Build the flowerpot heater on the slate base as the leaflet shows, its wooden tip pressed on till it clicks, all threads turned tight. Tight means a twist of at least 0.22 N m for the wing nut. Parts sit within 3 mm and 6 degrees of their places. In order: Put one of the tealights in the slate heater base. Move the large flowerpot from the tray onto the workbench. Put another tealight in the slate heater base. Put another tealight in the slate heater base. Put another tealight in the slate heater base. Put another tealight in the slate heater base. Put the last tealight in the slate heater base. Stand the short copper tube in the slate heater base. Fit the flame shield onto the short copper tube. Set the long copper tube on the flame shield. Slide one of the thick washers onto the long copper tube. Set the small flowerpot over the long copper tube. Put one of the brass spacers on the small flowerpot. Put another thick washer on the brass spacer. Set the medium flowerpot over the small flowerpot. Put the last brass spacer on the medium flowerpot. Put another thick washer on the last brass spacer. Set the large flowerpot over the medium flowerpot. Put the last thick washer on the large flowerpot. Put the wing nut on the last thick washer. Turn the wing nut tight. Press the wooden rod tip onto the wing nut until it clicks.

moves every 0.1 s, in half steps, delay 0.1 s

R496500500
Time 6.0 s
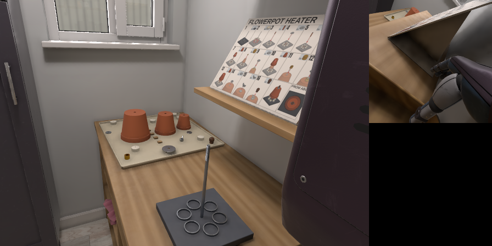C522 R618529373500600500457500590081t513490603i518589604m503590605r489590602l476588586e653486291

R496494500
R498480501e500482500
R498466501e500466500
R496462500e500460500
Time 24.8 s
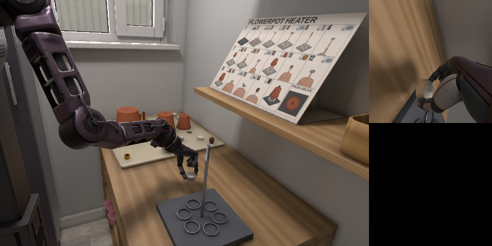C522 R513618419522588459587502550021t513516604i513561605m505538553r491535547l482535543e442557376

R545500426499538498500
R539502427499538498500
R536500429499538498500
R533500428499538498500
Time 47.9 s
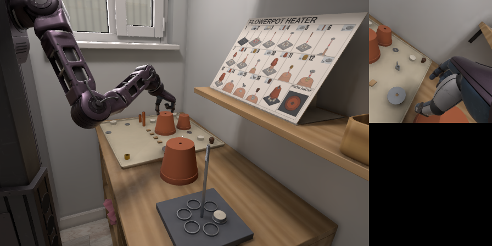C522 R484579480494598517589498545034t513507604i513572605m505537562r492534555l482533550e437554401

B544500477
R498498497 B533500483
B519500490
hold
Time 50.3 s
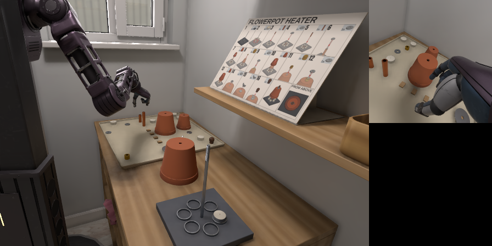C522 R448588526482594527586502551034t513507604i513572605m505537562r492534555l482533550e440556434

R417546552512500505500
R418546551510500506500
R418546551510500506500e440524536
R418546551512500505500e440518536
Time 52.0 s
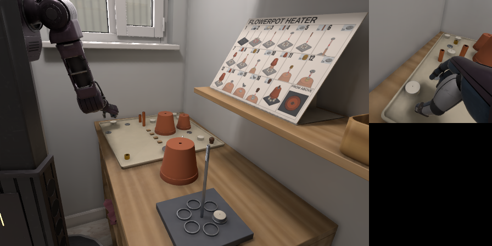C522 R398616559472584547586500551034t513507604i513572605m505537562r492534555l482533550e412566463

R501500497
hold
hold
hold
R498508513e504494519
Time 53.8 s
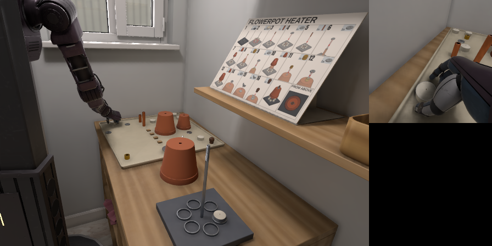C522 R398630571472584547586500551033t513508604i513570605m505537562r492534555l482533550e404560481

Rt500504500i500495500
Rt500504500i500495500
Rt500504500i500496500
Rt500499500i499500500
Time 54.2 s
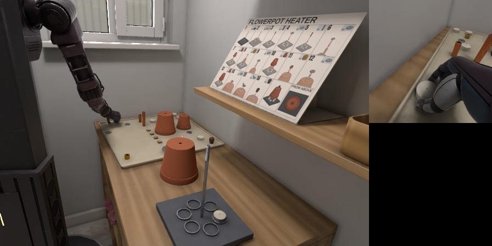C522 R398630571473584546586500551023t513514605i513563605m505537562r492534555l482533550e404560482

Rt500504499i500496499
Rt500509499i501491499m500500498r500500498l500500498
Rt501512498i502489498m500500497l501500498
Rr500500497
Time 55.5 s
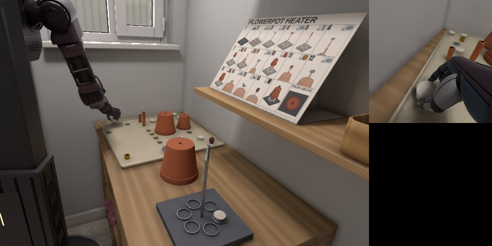C522 R400624567474584547588501547020t513516604i513561605m505537555r492533549l482533544e409563474

R550494398498526501500e533516408
R552496397498526501500e531508409
R550498398499526503500e525504410
R551496400497526502500e520500413
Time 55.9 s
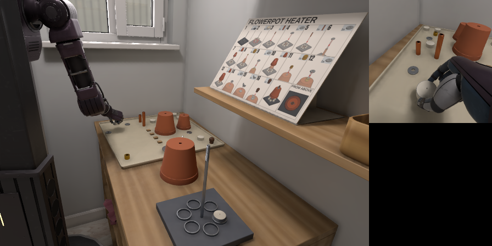C522 R411622547481585550595503532021t513516604i513561605m505538553r492534548l482534543e415566455

R551496400497526502500e516494415
R551498400498526501500e514488416
R551498400498528501500e511484418
R551498400498528501500e506482421
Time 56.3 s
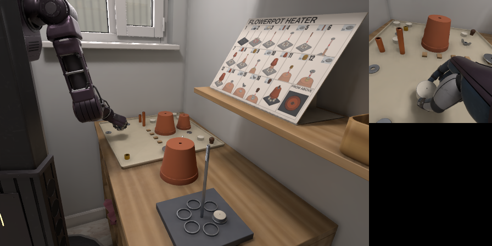C522 R422621526489585551599505514021t513516604i513561605m505538553r492534548l482534543e419565437

R550496402499528498500e503480425
R551496404499528498500e502476427
R553498403499530498500e500474431
R553498403499530498500e498472436
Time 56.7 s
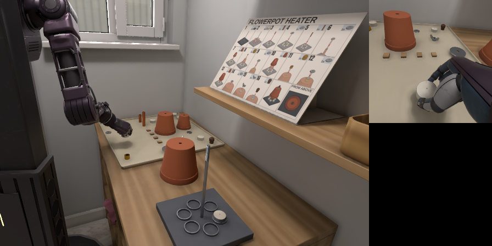C522 R434620505499586551600505494021t513516604i513561605m505538553r492534548l482534543e421561420

R555498402499528498500e498468436
R553496403499528498500e497466442
R553496403499528498500e497466446
R553498403499530498500e495466450
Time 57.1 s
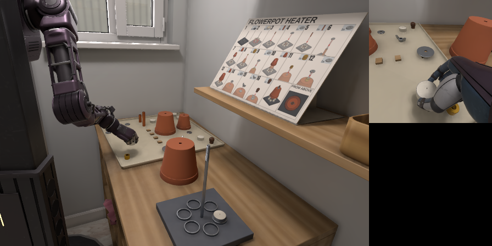C522 R446619484510586550596505473021t513516604i513561605m505538553r492534548l482534543e420554407

R554498405497528499500e495468455
R554496405497528499500e497468458
R554496405498528497500e497468463
R554496405498530497500e497468467
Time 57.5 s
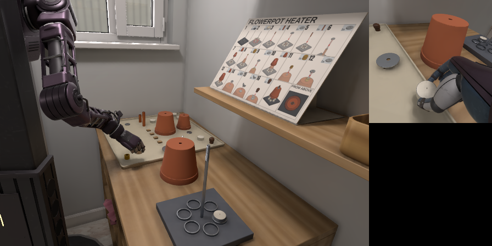C522 R458619464520586546589504454021t513516604i513561605m505538553r492534548l482534543e420547397

R554498405499530498500e499470470
R554498405497528499500e501470474
R554496405497528499500e503472477
R552496406499528498500e505474481
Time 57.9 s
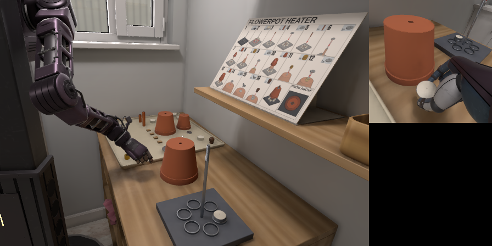C522 R470618443530586540578502437021t513516604i513561605m505538553r492534548l482534543e420540390

R552496406499528498500e503480485
R555494407499528498500e487492489
R556494404497530499500e476506498
R554496405497530499500e479512503
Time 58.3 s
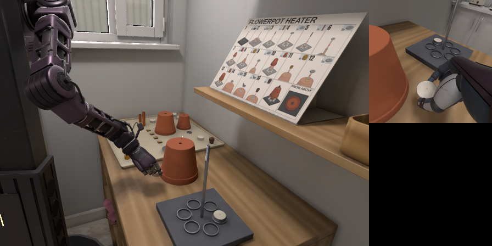C522 R482617422538586533563502423021t513516604i513561605m505538553r492534548l482534543e419536387

R554496405499528498500e494510506
R552496406499528498500e515502505
R554494405498530497500e522504510
R554494405498532497500e523512517
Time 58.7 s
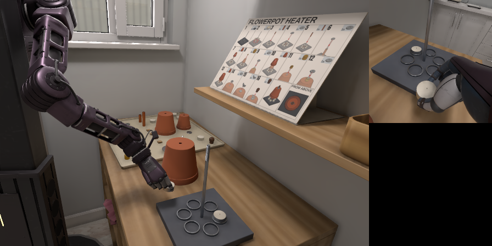C522 R494617402544586524546501411021t513516604i513561605m505538553r492534548l482534543e418537387

R553494408500534496500e534510520
R550492410500534496500
R543492422498530497500
R532494443498522497500
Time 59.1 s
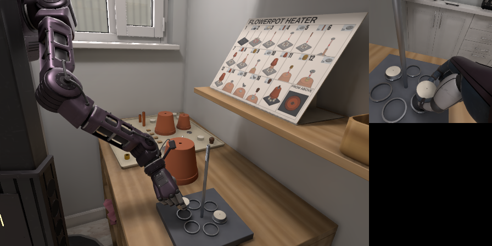C522 R505616381551585513524501403021t513516604i513561605m505538553r492534548l482534543e424538390

R518496467499514498500
R506496487
hold
hold
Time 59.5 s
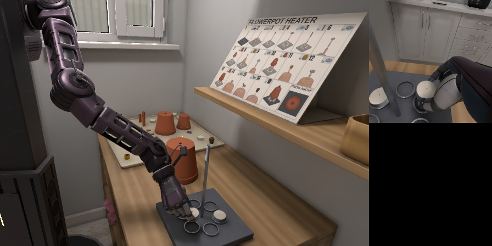C522 R510615372553585507513500401021t513516604i513561605m505538553r492534548l482534543e430538393

hold
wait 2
R498498504
R496498505
hold
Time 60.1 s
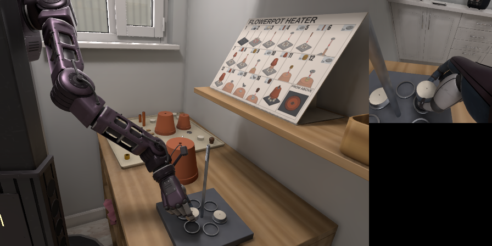C522 R510615372553585507513500401021t513516604i513561605m505538553r492534548l482534543e430538393

hold
hold
R499514503e500522521
R501532502t500512498i502487497r500501499l500501500e505534536
R499538503499500498500e514532540
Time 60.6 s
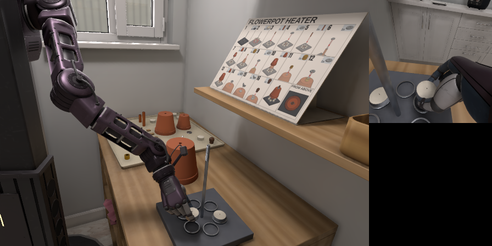C522 R510616373553585507513500401021t513516604i513561605m505538553r492534548l482534543e429540395

R499532503
R499520503
R498510501500500500500
R498504501
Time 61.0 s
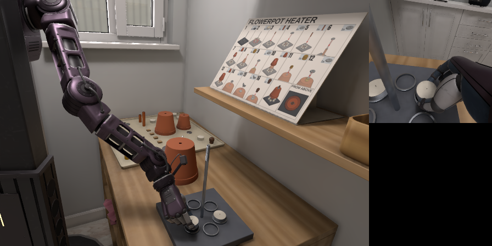C522 R511624373553584507513500401021t512516605i513561605m505538553r492535547l482535543e432545402

R497504502
R498504504
R498504501
R498502501
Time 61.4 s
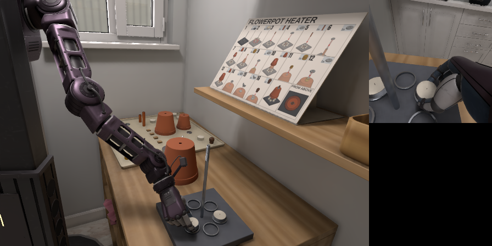C522 R511625373553584507513500401021t512516604i513561605m505538553r492535547l482535543e433546403

hold
hold
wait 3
Rt502512498i501488497r500501500
hold
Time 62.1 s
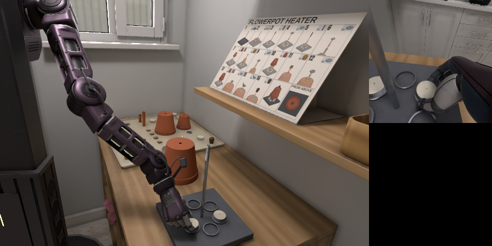C522 R511626373553584507513500401021t512516605i513561605m505538553r492535547l482535543e434546404

hold
R496496500t500506499i500494499
Rt499500500i500500501r500499500
R498496501t499498500i500502500
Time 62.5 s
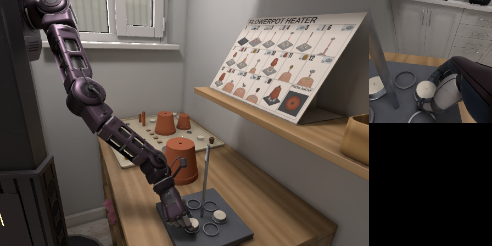C522 R511625372553584507513500401022t513515605i513561605m505538553r492536547l482535543e433546404

R499496503t500496500i501504500
R499486503t500495500i500505500m500499502r500500501l500500501
R497476502m500499506r500498503l500500503
R496470500t500498500m500498506r500499505l500499503
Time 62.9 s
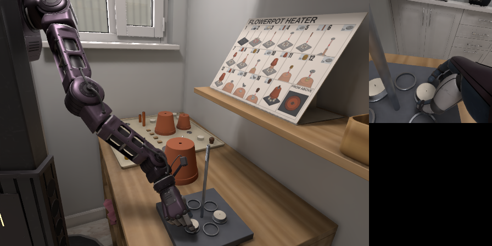C522 R511624373553584507513500401028t512511605i513566606m505537554r492535548l482535543e433545402

R497472502m500500505r500499503l501498505
R497482502t501501500m500500504r500500502l501498503
Rr500500502l500499502
Rm500500502l500500502
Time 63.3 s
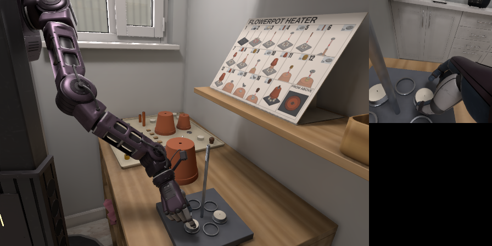C522 R510619372553584507513500401029t513510605i513568606m505536561r492533552l482533548e430543398

Rr500500502
Rr500500502
R496494509500496500500t500496500i500504500
R494488522496490500500
R492480539491482500500
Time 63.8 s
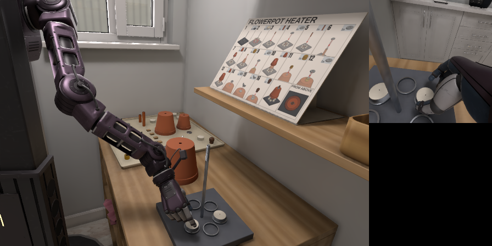C522 R510619374553584508515500401031t513509605i513570606m505536562r492534555l482533550e429543397

R490472556488474502500t500499500
R489468566486468503500
R488466569484466504500
R488466571484466504500e491478475
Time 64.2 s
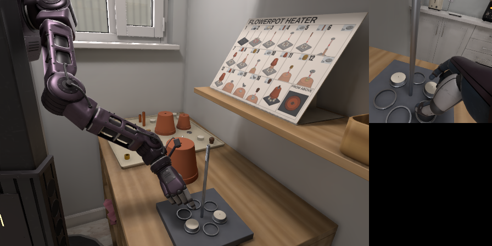C522 R509613385549586510534491406034t513507605i513571606m505536562r492534555l482533550e424541393

R488464571484464504500e496474477
R489464573486464503500e501476481
R489464573486464503500
R489466573484464504500
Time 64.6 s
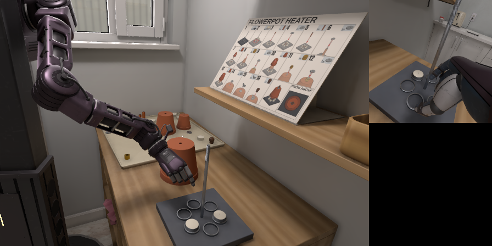C522 R507606400544589511557482419034t513507605i513571606m505536562r492534555l482533550e422537388

R489464573484464504500
R488464571486466503500e521472488
R488464571486466503500
R489464573484464504500
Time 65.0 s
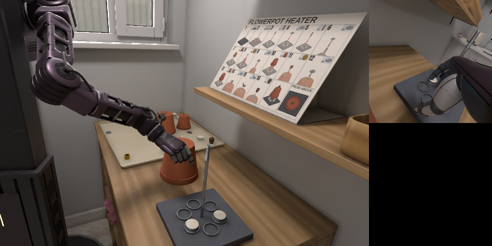C522 R504598415539592512575476439034t513507605i513571606m505536562r492534555l482533550e424532386

R489466573484464504500
R489464573484464504500e522486502
R489464573484466504500e510500506
R489464573486466503500e508508509
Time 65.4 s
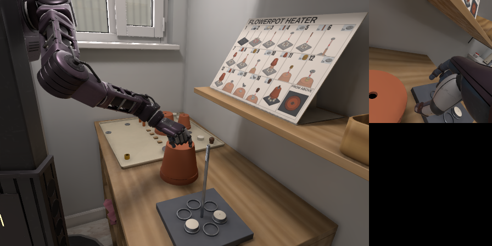C522 R502591430533594509589473463034t513507605i513571606m505536562r492534555l482533550e430527385

R489464573486464503500e509510511
R490464575484464504500e512512514
R489464573483466503500e517512518
R489464573483466503500e521514520
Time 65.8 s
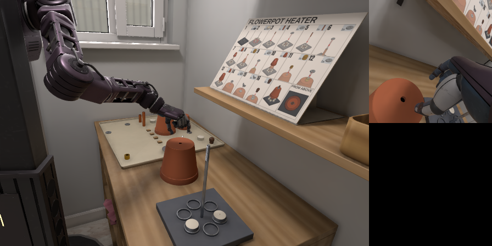C522 R500584445528596506596473490034t513507605i513571606m505536562r492534555l482533550e432529387

R489464573486464503500e524512523
R487464574484464504500e528512525
R489464573484464504500e531512531
R489466573486466503500e531516535
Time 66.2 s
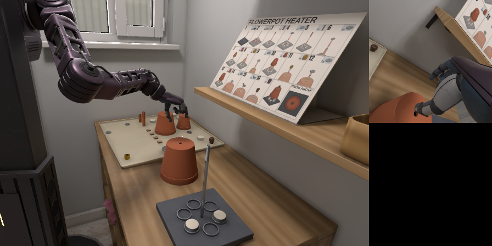C522 R498577460524597501596476517034t513507605i513571606m505536562r492534555l482533550e437532392

R489466570486468503500e535512538
R489470561488472502500e539498533
R492476546489478501500e536488523
R492486527494486501500e526488513
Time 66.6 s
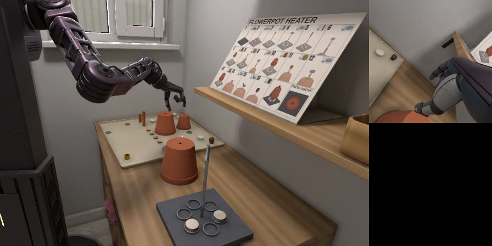C522 R496570473522598497590481540034t513507605i513571606m505536562r492534555l482533550e444534400

R495494512
R498498504
hold
hold
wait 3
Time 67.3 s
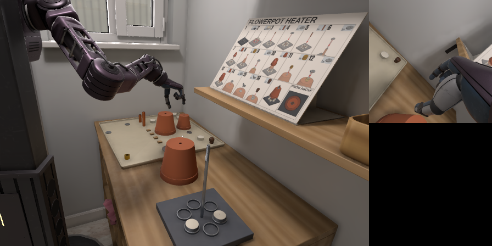C522 R496569476521598496588483544034t513507605i513571606m505536562r492534555l482533550e447532401

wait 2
R498504504
R498514504e501512502
R498526501e501526502
R498540501e500540500
R498550501e498548501
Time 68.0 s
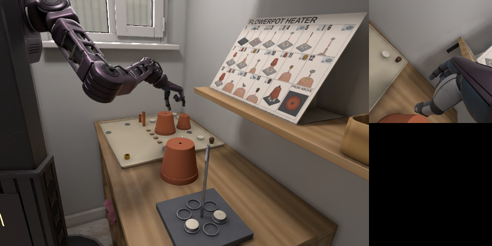C522 R496572476521598496588483544034t513507605i513571606m505536562r492534555l482533550e447535401

R498552501e498548501
R497550502e498546501
R497544502e498544501
R497538502e501540502
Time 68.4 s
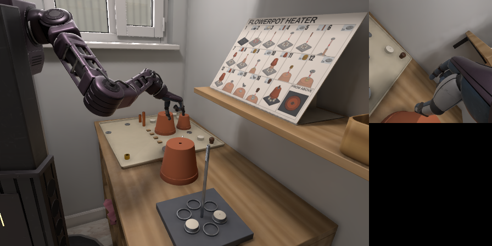C522 R496583476521598496588483544034t513507605i513571606m505536562r492534555l482533550e447545402

R498538501e503538501
R498538501e503540501
R498540501e501542502
R497540502e501542502
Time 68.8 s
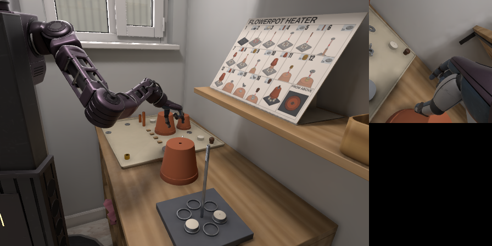C522 R496592476521598496588483544034t513507605i513571606m505536562r492534555l482533550e447554402

R497542502e501542502
R497540502e503542501
R498532501e504538500
R498516501e504524500
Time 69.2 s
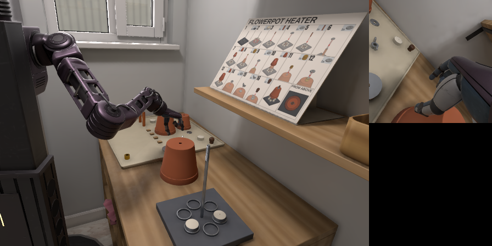C522 R496600476521598496588483544034t513507605i513571606m505536562r492534555l482533550e447562402

hold
hold
hold
hold
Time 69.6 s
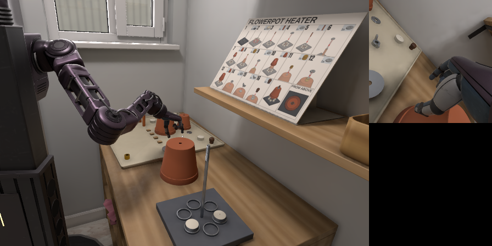C522 R496602476521598496588483544034t513507605i513571606m505536562r492534555l482533550e447565401

R507504508498494501500e504502507
R516508516497486499500e509502511
R526512526496478500500e513504518
R533514534494470501500e517506525
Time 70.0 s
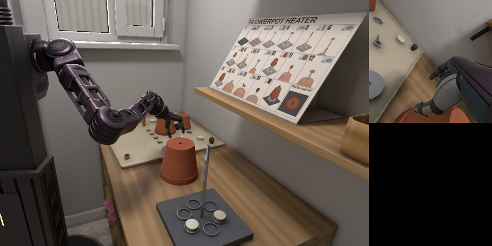C522 R497603477521598496586483548034t513507605i513571606m505536562r492534555l482533550e448566402

R539516540493466499500e520508532
R540516542493464499500e522508536
R539516545493464499500e532492537
R538516550492466498500
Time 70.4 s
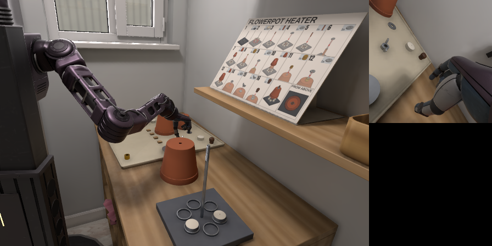C522 R506607485521598496572487568034t513507605i513571606m505536562r492534555l482533550e452567409

R539518568487474494500
R540522587481482488500
R540522599479488484500
R537520601479488484500
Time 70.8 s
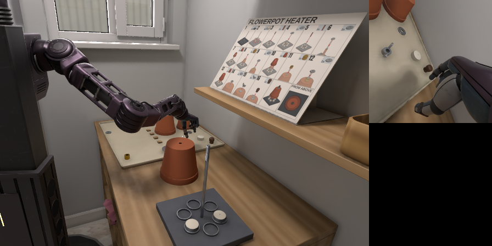C522 R514611498526596491557492582034t513507605i513571606m505536562r492534555l482533550e462563422

R534518596482488485500
R533516587482490485500
R527512568486492487500
R518506547491494492500
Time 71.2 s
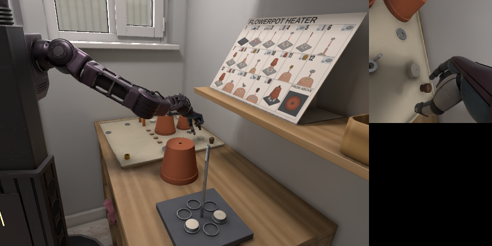C522 R523616518537591481549498587034t513507605i513571606m505536562r492534555l482533550e468560446

R507502524
hold
hold
hold
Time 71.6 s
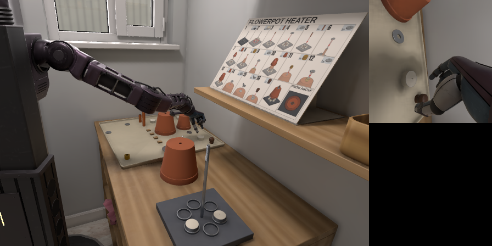C522 R526616524541589478547501588034t513507605i513571606m505536562r492534555l482533550e468560455

hold
R498500501499500498500
R497498499
R496498498
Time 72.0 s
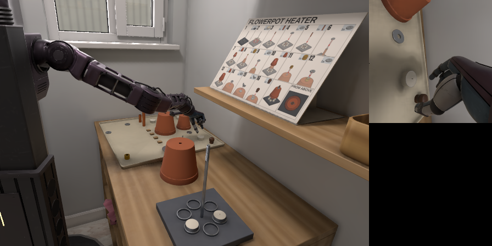C522 R526617524541588477547501588034t513507605i513571606m505536562r492534555l482533550e468560455

hold
hold
hold
R501514513
R505530525502500499500
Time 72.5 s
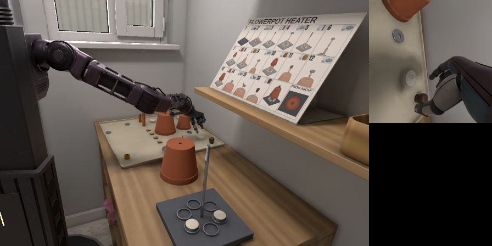C522 R525616524541588477547500588034t513507605i513571606m505536562r492534555l482533550e468560455

R508542530
R506544527
R503540517
R498532505
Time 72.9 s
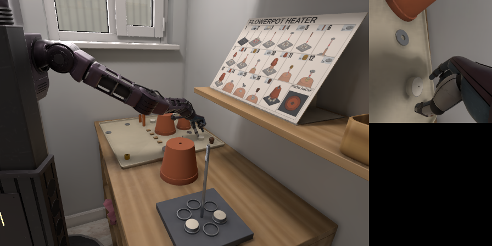C522 R527625529541588478547500588034t513507605i513571606m505536562r492534555l482533550e464564465

R497518499
R497506499
hold
hold
